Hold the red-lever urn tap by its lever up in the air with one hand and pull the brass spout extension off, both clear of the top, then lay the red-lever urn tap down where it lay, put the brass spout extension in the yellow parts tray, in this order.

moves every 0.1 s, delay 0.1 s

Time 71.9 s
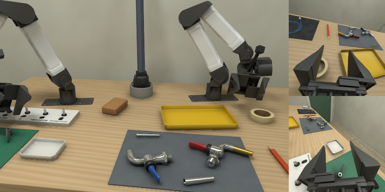C522 R410574423570523433446456428075 L589579440475539411403490523075

hold
R503499500499499501500 L499500500499501499500
R506497499497498502500 L498499499499503497500
R513494498494495505500 L496498499497506493500
R521491497490492508500 L494496498495510490500
R527488496487490511500 L493495497494512487500
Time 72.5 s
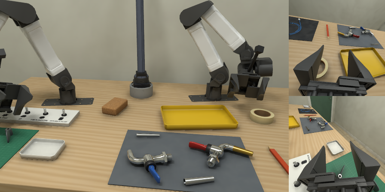C522 R413573422572523434449453428075 L588579440473538412404494526075

R530487494486489512500 L492494497494514485500
R531489493486489512500 L491494497494514485500
R532493493487489512497 L492494497494514485500
R532497494487489511500 L492495497494514485500
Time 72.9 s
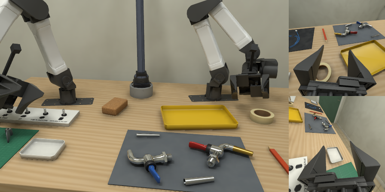C522 R425567420578522442469432433074 L585577438464537414411516544075

R531499494487489512500 L493495496494514485500
R530501494487489512500 L492496496494514485500
R529501493487489512500 L492497495494514485500
R529503493486489513500 L491497496494514485500
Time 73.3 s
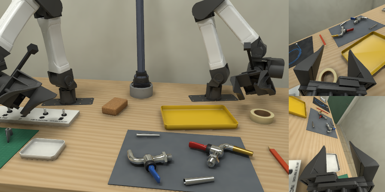C522 R436566418582523448486420442072 L582575437457538418424534555075

R530503493486489513500 L491497496494514485500
R530503495486489513500 L492497497494513485500
R530503494486489512497 L493497496494513485500
R531505495486489512500 L493497496494514485500
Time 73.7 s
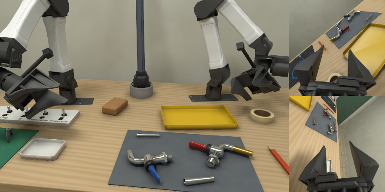C522 R447566416586527456507410458072 L579574436450541423443552564075

R532505495486489512500 L493497495494514485500
R531505494486489512500 L492497495494514485500
R530504492486489512500 L493496495493514485500
R529505492486489512500 L493496496493514485500
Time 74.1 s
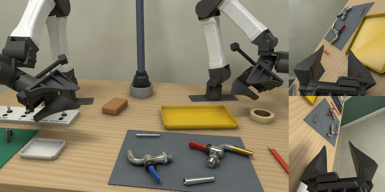C522 R461568414587533464527406480069 L575573435444546431470567568075

R528504493486488512497 L493496497494513485500
R528505494486488512500 L492497497494513485500
R529507495486488512500 L493496496494514485500
R529507496486488512500 L493496496493514485500
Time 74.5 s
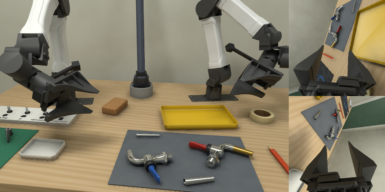C522 R472569411587540470543410502066 L572572434442551437496576565075

R529507497487488512500 L494496495493513485500
R529506496487488512500 L494497496493513485500
R530507496486488512500 L493497496493514485500
R530508495486488512500 L492496496493514484500
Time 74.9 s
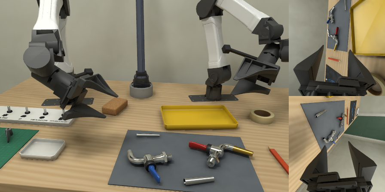C522 R483572409584547474553419525066 L570571433441558443522579557075

R530509496487488512497 L492496496493514484500
R529510496487488512500 L493496497493514485500
R529510496487488512500 L493496497493514485500
R528510495487488512500 L493496497493513485500
